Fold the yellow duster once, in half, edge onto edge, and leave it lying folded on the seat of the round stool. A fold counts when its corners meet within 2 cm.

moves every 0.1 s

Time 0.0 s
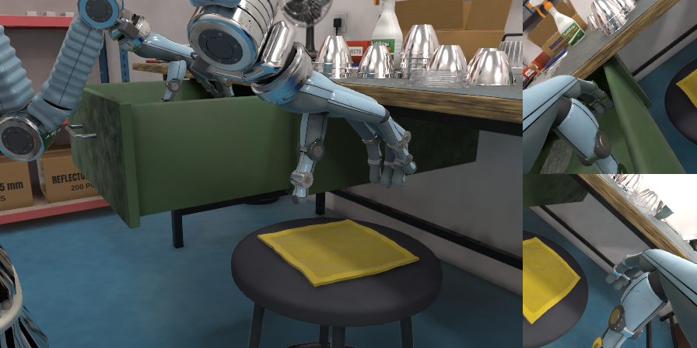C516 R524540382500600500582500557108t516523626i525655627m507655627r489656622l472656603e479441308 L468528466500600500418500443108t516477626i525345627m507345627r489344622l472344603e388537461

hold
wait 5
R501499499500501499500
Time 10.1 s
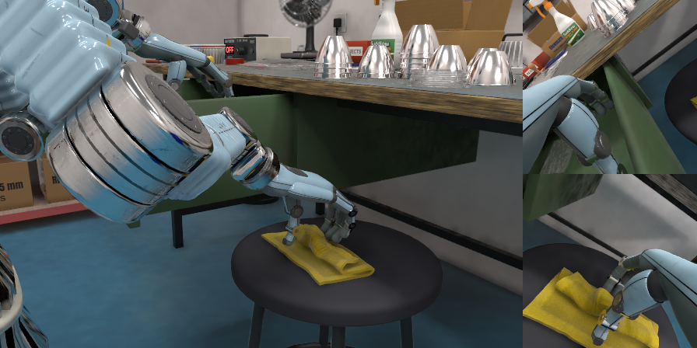C516 R518576427494599512590500543058t516552628i525626628m507626627r489627623l472629606e475517331 L468528466500600500418500443108t516477626i525345627m507345627r489344622l472344603e388537461

R486502479e490495479
R486501475e491491476
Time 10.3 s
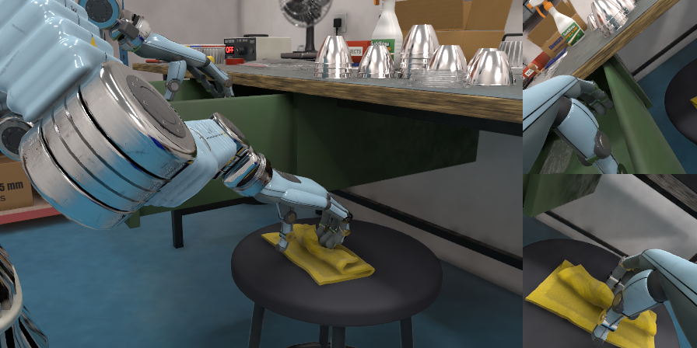C516 R515577423494599512590500543058t516552628i525626628m507626627r489627623l472629606e473516326 L468528466500600500418500443108t516477626i525345627m507345627r489344622l472344603e388537461

R487501474e490490476
R487500474e489490476
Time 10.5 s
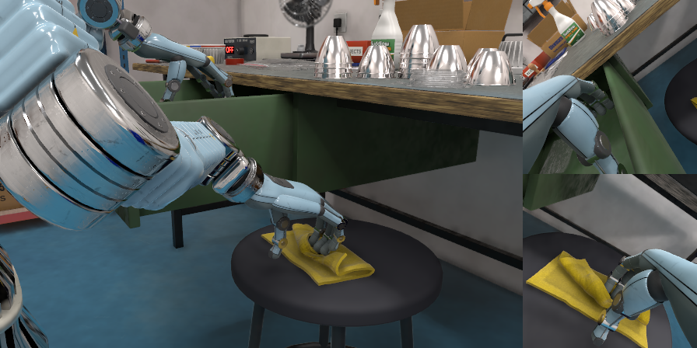C516 R512577417494599512590500543058t516552628i525626628m507626627r489627623l472629606e471514321 L468528466500600500418500443108t516477626i525345627m507345627r489344622l472344603e388537461

R487498475e490488477
R489492479
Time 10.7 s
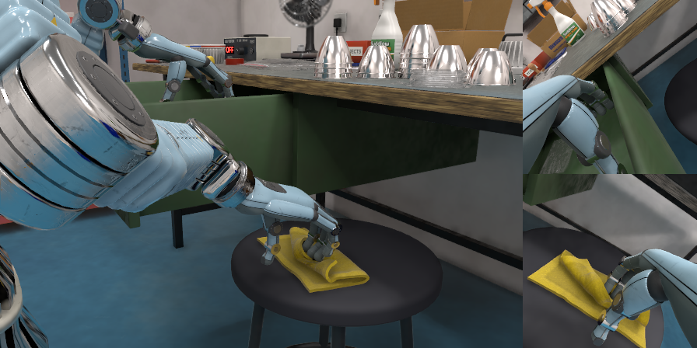C516 R509577411494599512590500543058t516552628i525626628m507626627r489627623l472629606e468512316 L468528466500600500418500443108t516477626i525345627m507345627r489344622l472344603e388537461

R491486484
R494484491
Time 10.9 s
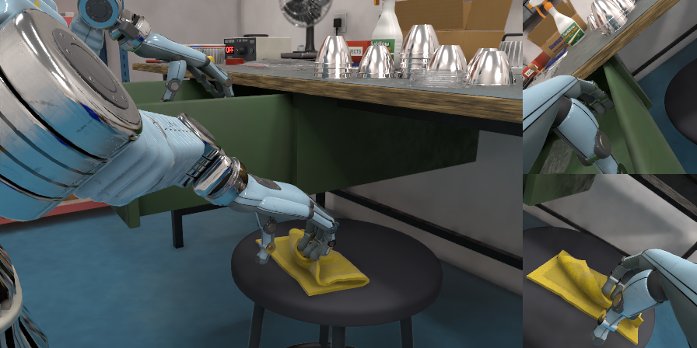C516 R507574408494599513590500543058t516552628i525626628m507626627r489627623l472629606e467509312 L468528466500600500418500443108t516477626i525345627m507345627r489344622l472344603e388537461

R497485498500500500500
R498491501
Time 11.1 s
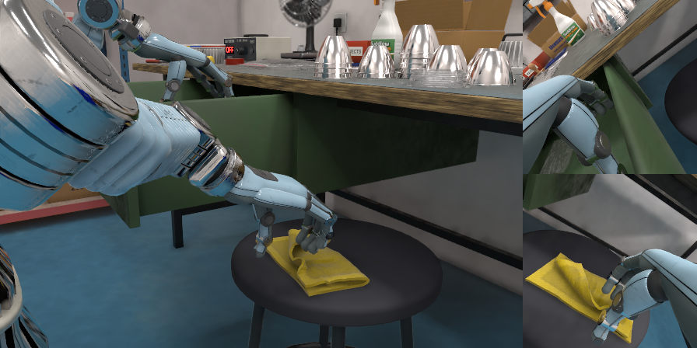C516 R507570407494599513590500543058t516552628i525626628m507626627r489627623l472629606e468507311 L468528466500600500418500443108t516477626i525345627m507345627r489344622l472344603e388537461

hold
R500500501
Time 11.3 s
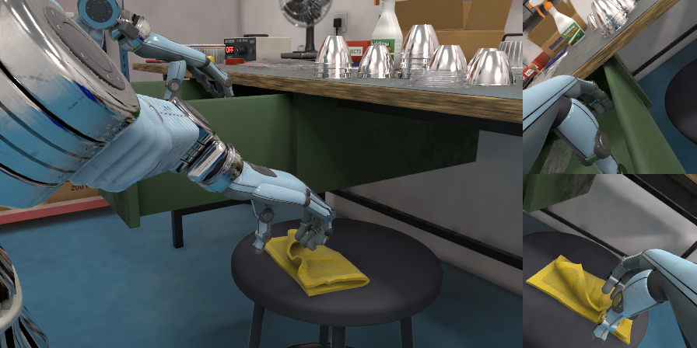C516 R506570407494599513590500543058t516552628i525626628m507626627r489627623l472629606e468507311 L468528466500600500418500443108t516477626i525345627m507345627r489344622l472344603e388537461

hold
R500500500
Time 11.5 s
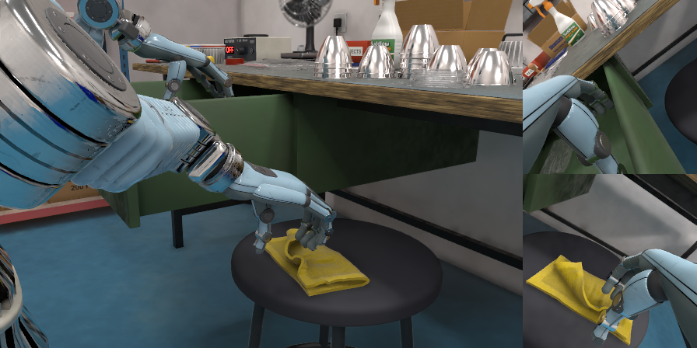C516 R506570407494599513590500543058t516552628i525626628m507626627r489627623l472629606e468507311 L468528466500600500418500443108t516477626i525345627m507345627r489344622l472344603e388537461

hold
hold
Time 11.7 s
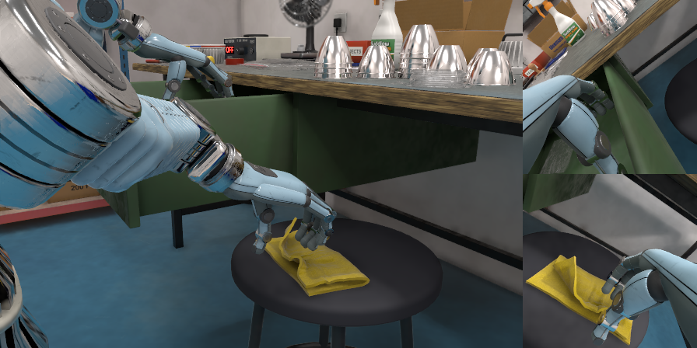C516 R507570407494599513590500543058t516552628i525626628m507626627r489627623l472629606e468507311 L468528466500600500418500443108t516477626i525345627m507345627r489344622l472344603e388537461

hold
hold
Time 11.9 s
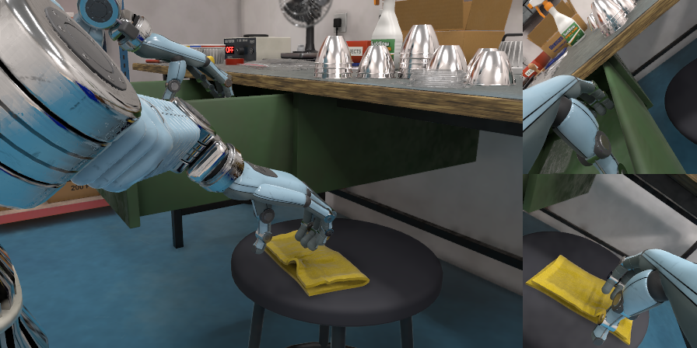C516 R507570407494599513590500543058t516552628i525626628m507626627r489627623l472629606e468507311 L468528466500600500418500443108t516477626i525345627m507345627r489344622l472344603e388537461

hold
R504500506499500499500t500498500i500502500m500502500r500502500l500502500
